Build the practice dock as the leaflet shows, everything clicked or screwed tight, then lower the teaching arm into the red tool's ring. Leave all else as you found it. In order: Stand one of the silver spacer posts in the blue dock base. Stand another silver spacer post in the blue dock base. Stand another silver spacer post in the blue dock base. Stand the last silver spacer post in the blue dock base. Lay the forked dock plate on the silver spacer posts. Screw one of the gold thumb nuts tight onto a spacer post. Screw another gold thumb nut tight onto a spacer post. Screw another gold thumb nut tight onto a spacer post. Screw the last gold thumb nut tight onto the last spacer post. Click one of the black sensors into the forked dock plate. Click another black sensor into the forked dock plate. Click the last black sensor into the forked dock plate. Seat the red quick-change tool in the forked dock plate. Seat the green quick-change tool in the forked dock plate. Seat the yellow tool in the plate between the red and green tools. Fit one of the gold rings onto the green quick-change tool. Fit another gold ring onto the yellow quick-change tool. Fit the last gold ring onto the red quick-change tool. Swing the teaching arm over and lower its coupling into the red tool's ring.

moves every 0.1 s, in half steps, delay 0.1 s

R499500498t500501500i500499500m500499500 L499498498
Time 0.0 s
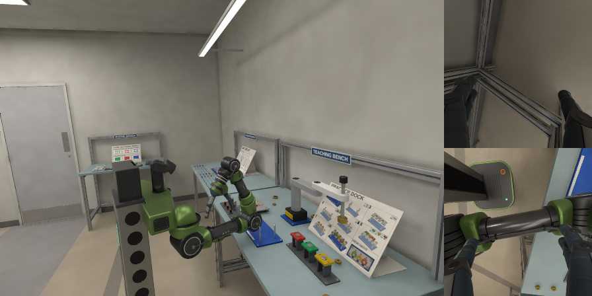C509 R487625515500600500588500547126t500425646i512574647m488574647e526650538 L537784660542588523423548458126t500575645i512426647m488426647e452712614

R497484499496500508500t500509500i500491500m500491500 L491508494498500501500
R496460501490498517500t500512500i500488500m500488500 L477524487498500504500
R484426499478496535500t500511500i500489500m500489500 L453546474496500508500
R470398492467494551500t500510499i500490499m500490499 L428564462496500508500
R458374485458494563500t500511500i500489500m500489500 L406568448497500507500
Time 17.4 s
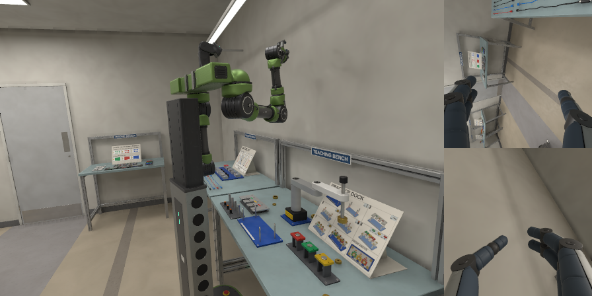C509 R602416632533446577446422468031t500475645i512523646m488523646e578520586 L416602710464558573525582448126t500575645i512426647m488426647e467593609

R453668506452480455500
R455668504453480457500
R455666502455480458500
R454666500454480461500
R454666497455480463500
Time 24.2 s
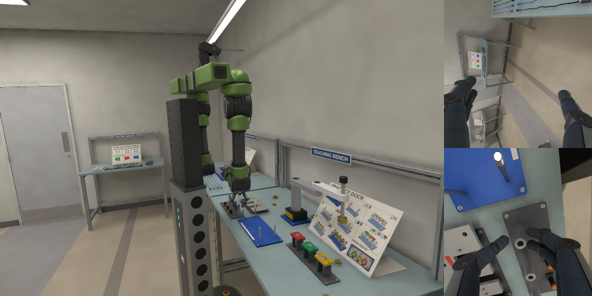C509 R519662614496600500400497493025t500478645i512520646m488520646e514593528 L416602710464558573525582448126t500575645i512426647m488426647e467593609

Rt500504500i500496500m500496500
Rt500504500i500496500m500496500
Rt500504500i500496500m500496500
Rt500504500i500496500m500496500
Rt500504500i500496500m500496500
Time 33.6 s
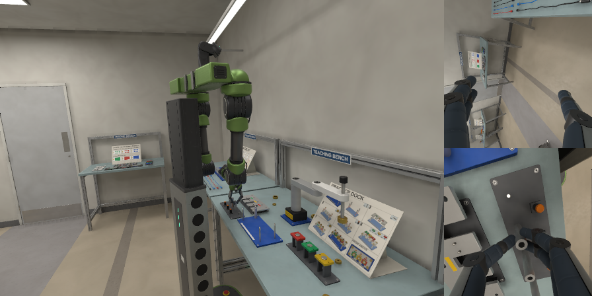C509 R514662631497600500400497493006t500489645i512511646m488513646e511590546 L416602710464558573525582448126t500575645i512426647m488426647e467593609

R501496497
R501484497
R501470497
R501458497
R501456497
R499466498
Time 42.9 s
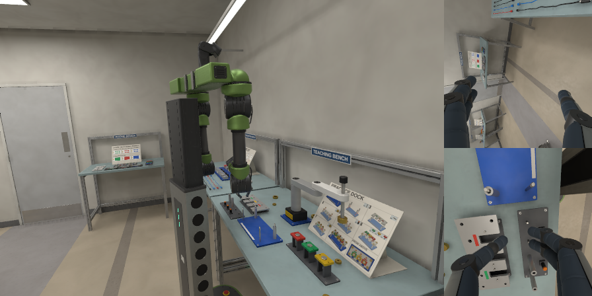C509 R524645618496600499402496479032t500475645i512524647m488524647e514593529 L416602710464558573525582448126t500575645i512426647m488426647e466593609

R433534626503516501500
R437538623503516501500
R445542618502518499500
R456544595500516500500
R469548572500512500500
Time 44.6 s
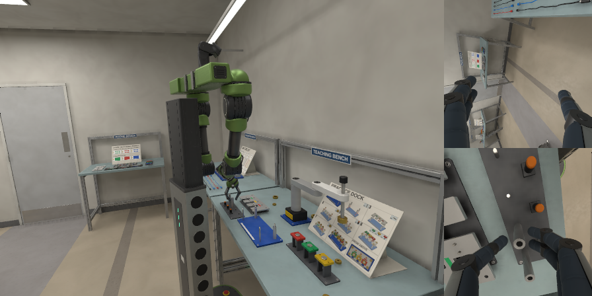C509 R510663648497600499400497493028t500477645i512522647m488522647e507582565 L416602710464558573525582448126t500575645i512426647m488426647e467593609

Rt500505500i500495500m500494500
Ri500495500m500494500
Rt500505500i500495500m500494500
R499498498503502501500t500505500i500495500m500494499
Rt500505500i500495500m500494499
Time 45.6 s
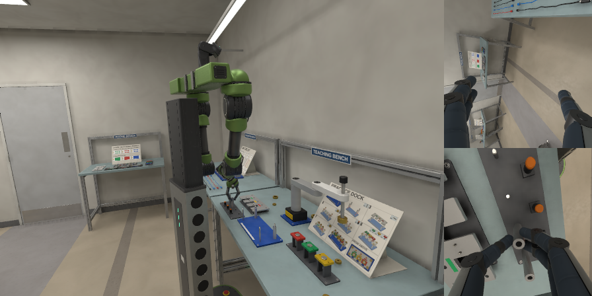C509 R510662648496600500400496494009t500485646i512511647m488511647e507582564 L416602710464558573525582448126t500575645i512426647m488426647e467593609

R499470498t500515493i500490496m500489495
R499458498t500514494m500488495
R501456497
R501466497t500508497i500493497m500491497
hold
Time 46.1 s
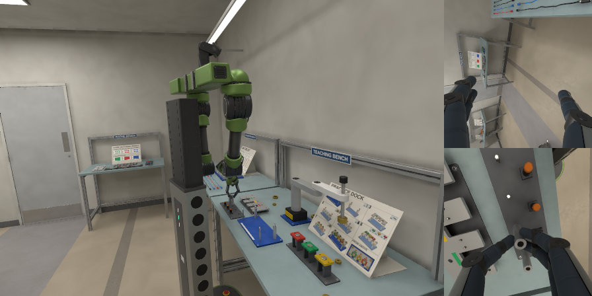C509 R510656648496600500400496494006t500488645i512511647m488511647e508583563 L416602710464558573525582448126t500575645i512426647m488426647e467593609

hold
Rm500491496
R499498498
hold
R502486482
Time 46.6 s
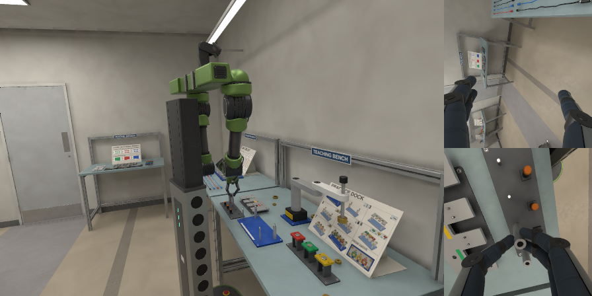C509 R510655648496600500400496494006t500487645i512511646m488511647e508583563 L416602710464558573525582448126t500575645i512426647m488426647e467593609

R508464456
R512444426501498502500
R518434403499492503500
R520434387501484504500t500510496i500492497m500490496
R523440378499476503500t500511495i500491496m500489495
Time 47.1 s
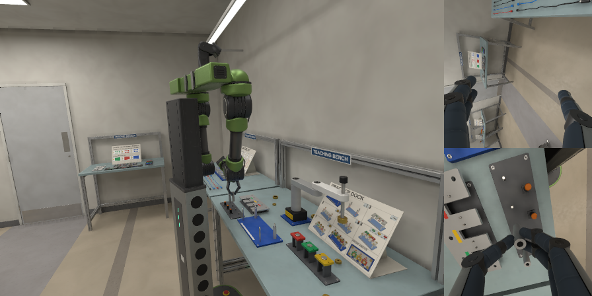C509 R512647637495600500400496492006t500487645i512511646m488511647e510590547 L416602710464558573525582448126t500575645i512426647m488426647e467593609

R524448372499472503500t500513495i500490496m500488495
R526456371499470503500
R528464367498470504500t500512495
R532472366498474504500
R534482370498480504500
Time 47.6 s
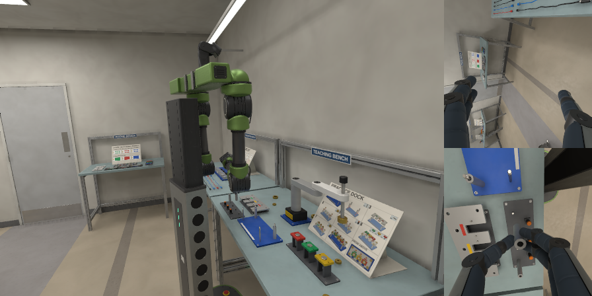C509 R517637612493600500404493473005t500488645i512510646m488510647e515594520 L416602710464558573525582448126t500575645i512426647m488426647e466593609

R534492377
R529504400t500510496i500491497m500490496
R520520430498500501500t500508497i500493497m500491496
R512524460
R506520481
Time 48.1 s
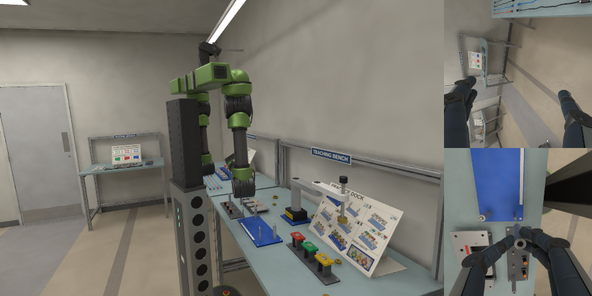C509 R522637592491600498406491467006t500487645i512510646m488510647e516591501 L416601709464558573525582448126t500575645i512426647m488426647e466593609

hold
hold
hold
hold
R500500500501502497500
R499500503500502493500
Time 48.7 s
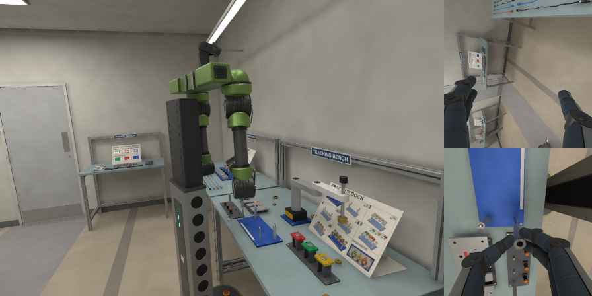C509 R523639590491600498406491467006t500487645i512510646m488510647e515591500 L416602709464558573525582448126t500575645i512426647m488426647e466593609

hold
hold
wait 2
R501500497
hold
R501504497
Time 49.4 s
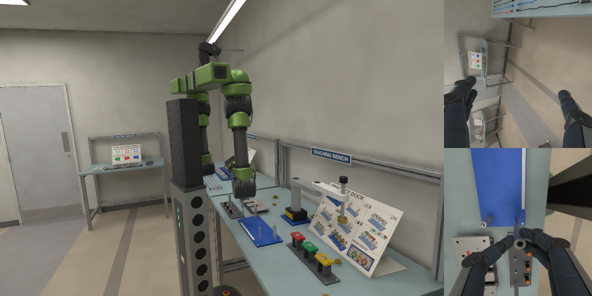C509 R523639591494600498405494468006t500487645i512510646m488510647e516591501 L416602709464558573525582448126t500575645i512426647m488426647e466593609

R501508497
R501514497
R501516497
hold
R499506498
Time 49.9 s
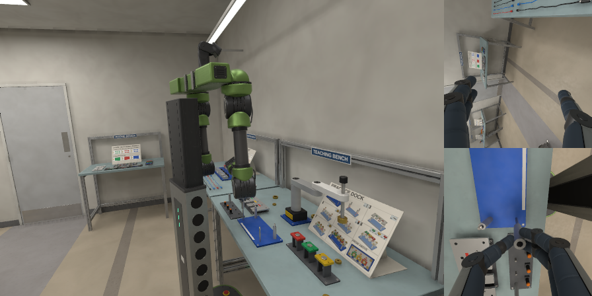C509 R523642590494600498405494468006t500487645i512510646m488510647e516591500 L416602710464558573525582448126t500575645i512426647m488426647e466593609

hold
hold
hold
R499528498
R499558498
R501590497
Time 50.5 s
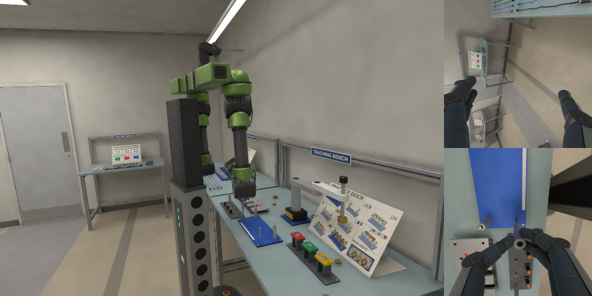C509 R523644591494600498405494468006t500487645i512510646m488510647e516591500 L416602710464558573525582448126t500575645i512426647m488426647e466593609

R502600499t500509496
R502588499t500511496i500491497m500490496
R499564498t500512495i500490496m500489495
R499536498m500488495
Rt500510496i500491496m500489495
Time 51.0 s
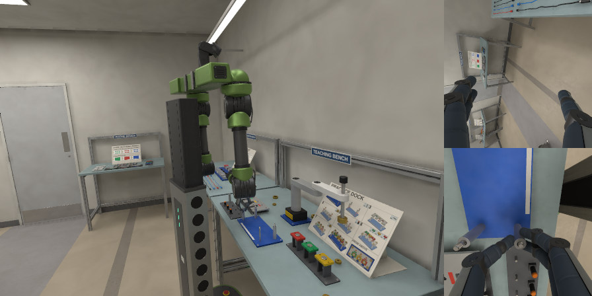C509 R523661590494600498405494468006t500488645i512510646m488511647e516591501 L416602709464558573525582448126t500575645i512426647m488426647e466593609

Rt500508497i500493497m500491496
hold
Rt500509496i500492497m500490496
Rt500511495i500491496m500489495
Rt500506498i500495498m500494498
Rt500500501i500500501m500500501
Rt500498500i500502500m500502500
Rt500497500i500503500m500503500
Rt500496499i500504499m500504499
Rt500492500i500509500m500509500
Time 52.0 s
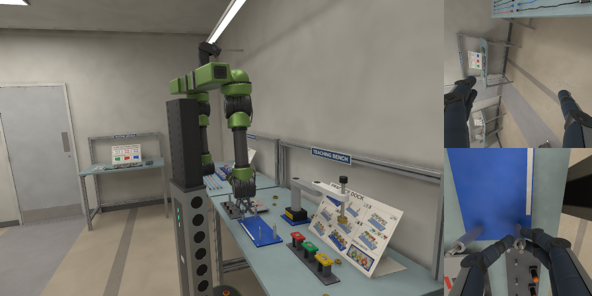C509 R523662590494600498405494468011t500485645i512513647m488513647e516591501 L416602709464558573525582448126t500575645i512426647m488426647e467593609

Rt500491500i500511500m500511500
hold
hold
hold
hold
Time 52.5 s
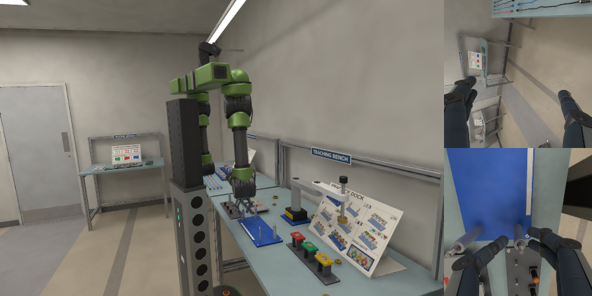C509 R523662590494600498405494468032t500475645i512524646m488524647e516591501 L416602710464558573525582448126t500575645i512426647m488426647e466593609

R502498499
R502482499
R501456497
R497432509500502500500
R492420530500510500500
R484422565500516500500
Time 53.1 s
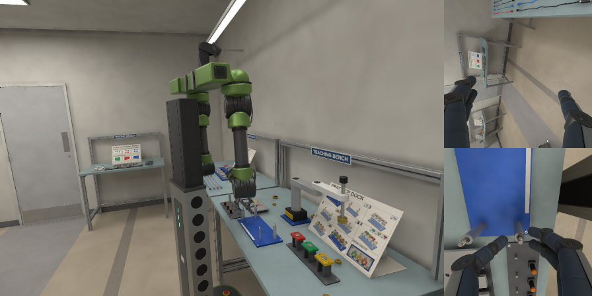C509 R523653592494600498405494469032t500475645i512524646m488524647e516592502 L416602709464558573525582448126t500575645i512426647m488426647e466593609

R476432596499522498500
R470450622499524498500
R465466636499520498500
R464482641500516500500
R462496643502508499500
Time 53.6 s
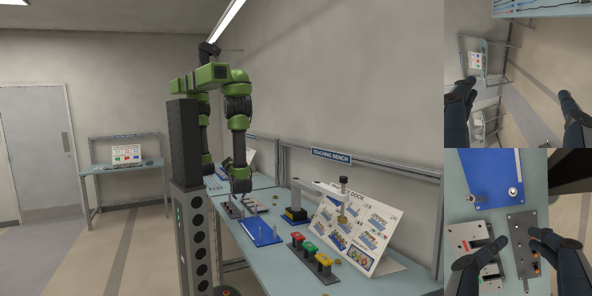C509 R517644615495600498402495483032t500475645i512524646m488524647e514593527 L416602710464558573525582448126t500575645i512426647m488426647e467593609

R464508641502502499500
R464516641502496499500
R465522640502492499500
R464528639502486499500
R467532632502482499500
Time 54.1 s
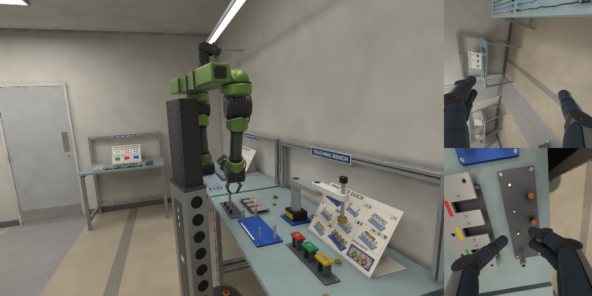C509 R511647644496600498402496481032t500475645i512524646m488524647e509586556 L416602710464558573525582448126t500575645i512426647m488426647e467593609

R470536622503480498500
R476540603503480498500
R483548577504482499500
R488554547503488501500
R495558521
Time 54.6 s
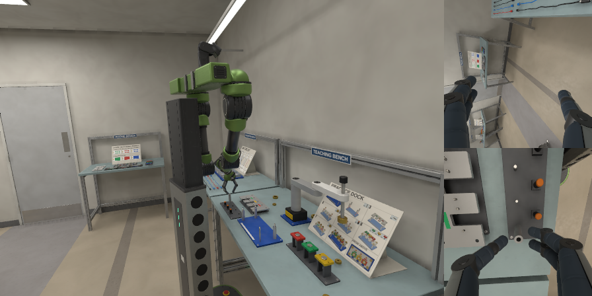C509 R506656664497600498405497469032t500475645i512524646m488524647e505573578 L416602710464558573525582448126t500575645i512426647m488426647e467593609

R499548506
R499532498
hold
hold
hold
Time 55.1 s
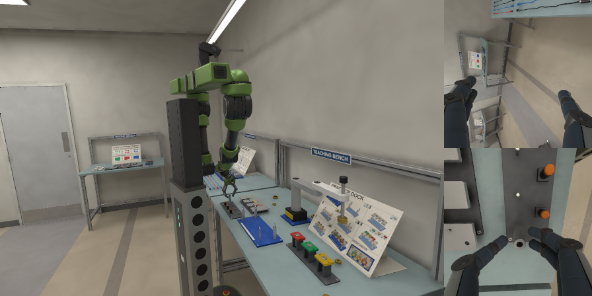C509 R506663665497600499405497468032t500475645i512524646m488524647e504569583 L416602710464558573525582448126t500575645i512426647m488426647e467593608

hold
R501496497500498500500t500503500i500496500m500496500
R499494496t500504500i500495500m500495500
Rt500504500m500495500
Rt500504500i500495500m500495500
Rt500504500i500495500m500495500
Rt500504500i500495500m500495500
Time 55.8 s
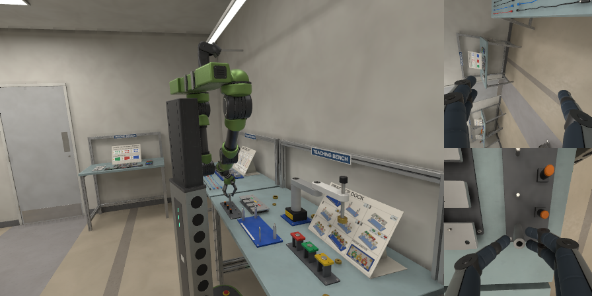C509 R506662665497600499406497467021t500480645i512518646m488518647e504570582 L416602710464558573525582448126t500575645i512426647m488426647e467593609

Rt500504500i500495500m500495500
Rt500504500i500495500m500495500
Rt500504500i500495500m500495500
Rt500504500i500495500m500494500
Rt500499500i500495500m500499499
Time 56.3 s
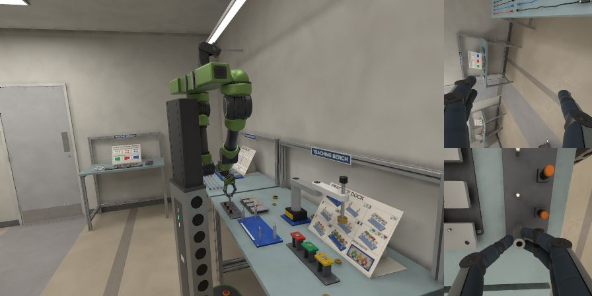C509 R506662665497600499406496467010t500485645i512512647m488512647e504570582 L416602710464558573525582448126t500575645i512426647m488426647e467593609

R501496497t500502499i500498499m500497499
R501484497t500508497i500495498m500494497
R501470497t500514494i500493496m500490496
R499458498t500510496i500494497m500492497
R499456498
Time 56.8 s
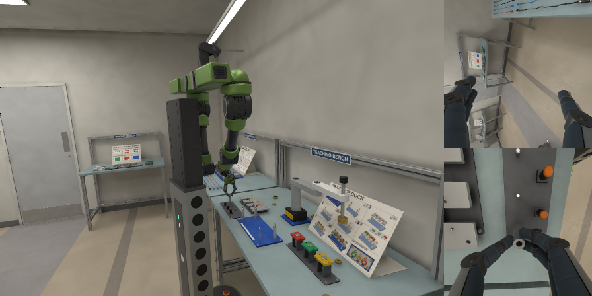C509 R506660665497600499406497467006t500487645i512510646m488511647e504572580 L416602710464558573525582448126t500575645i512426647m488426647e467593609

R498466497i500493497
hold
hold
hold
R501498497
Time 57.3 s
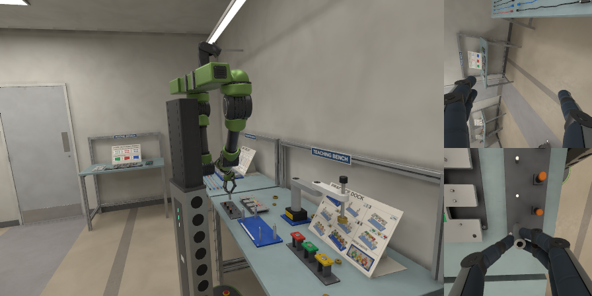C509 R506655665497600499406496467006t500487645i512510646m488511647e505573578 L416602710464558573525582448126t500575645i512426647m488426647e467593609

hold
R507482488500504500500
R514456471500510500500
R525432444501518502500
R538422418501526502500
R550424393501530502500t500510496i500492497m500491496
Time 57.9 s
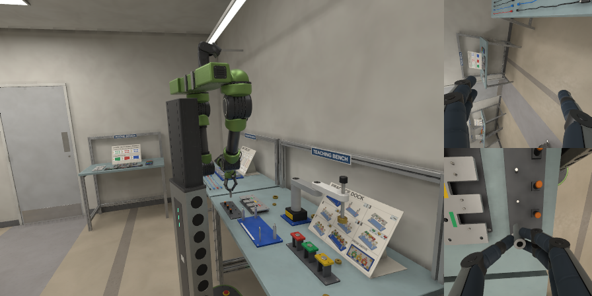C509 R509646659496600500403496475006t500487645i512510646m488511647e507580569 L416602710464558573525582448126t500575645i512426647m488426647e467593609

R557432378500534500500t500511496i500491497m500489496
R562442371498534501500t500512495i500490496m500488495
R564452367498532501500
R563460362498530501500
R561466359498528501500
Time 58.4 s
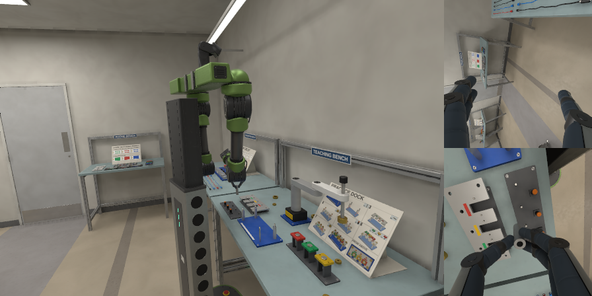C509 R521635634495600501400495497006t500487645i512510646m488511646e512590547 L416602710464558573525582448126t500575645i512426647m488426647e467593609

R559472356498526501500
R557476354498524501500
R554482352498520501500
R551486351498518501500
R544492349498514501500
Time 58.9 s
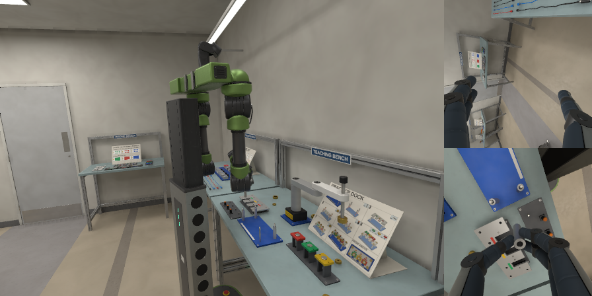C509 R532630606494600502401494512006t500487645i512510646m488511646e515593523 L416602710464558573525582448126t500575645i512426647m488426647e466593609

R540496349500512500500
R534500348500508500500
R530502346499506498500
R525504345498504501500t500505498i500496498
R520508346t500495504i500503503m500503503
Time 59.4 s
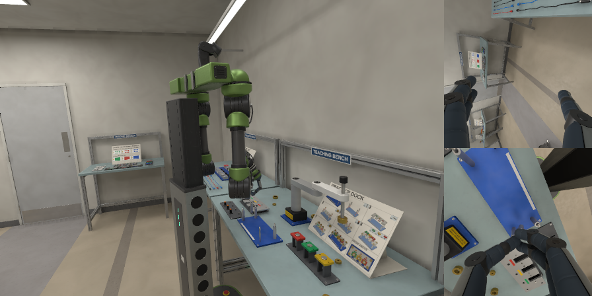C509 R539630575494600503402493518000t500495641i512503644m488503643e509590494 L416602709464558573525582448126t500575645i512426647m488426647e466593609

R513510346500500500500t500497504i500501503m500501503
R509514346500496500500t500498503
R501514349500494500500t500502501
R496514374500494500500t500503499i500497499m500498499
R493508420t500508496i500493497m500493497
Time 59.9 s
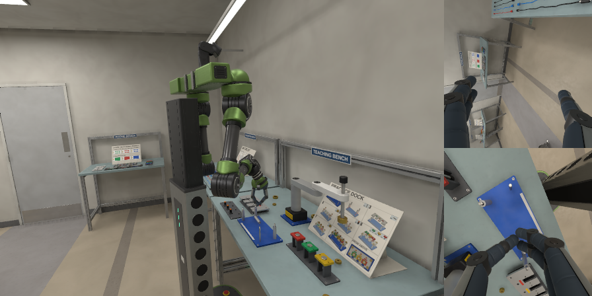C509 R541633545493600502402492516000t500493645i512504647m488504646e489575470 L416601709464558573525582448126t500575645i512426647m488426647e466593609

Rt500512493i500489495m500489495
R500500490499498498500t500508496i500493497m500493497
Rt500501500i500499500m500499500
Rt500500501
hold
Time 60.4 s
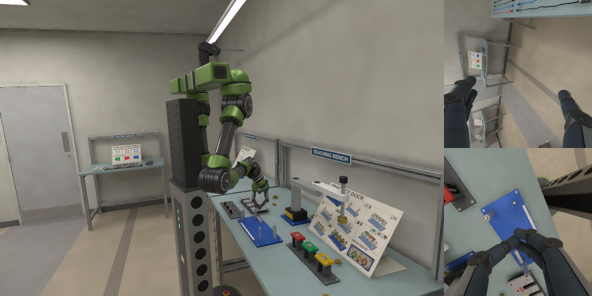C509 R540633541493600502401493515000t500494645i512503646m488503646e484571467 L416602709464558573525582448126t500575645i512426647m488426647e466593609

hold
R506526537519502504500i500499499m500499499
R514552573541504506500t500496500i500506500m500506500
R522574606557506509500t500487501i500514501m500514501
R524582617563508510500t500483501i500518501m500518501
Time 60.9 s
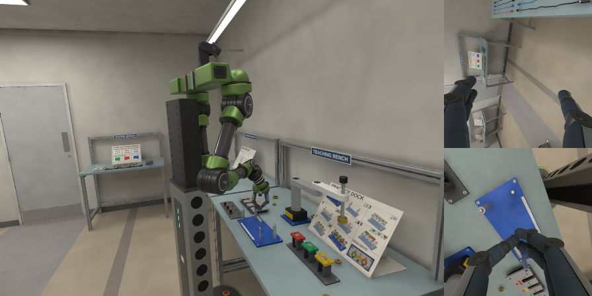C509 R542640550491598518402488515001t500490645i512508646m488508646e481573472 L416601709464558573525582448126t500575645i512426647m488426647e466593609

R527584620566508508500i500515500m500515500
R525586618566508508500m500509500
R524582617565508506500
R523578608561508507500
R517570585549506505500
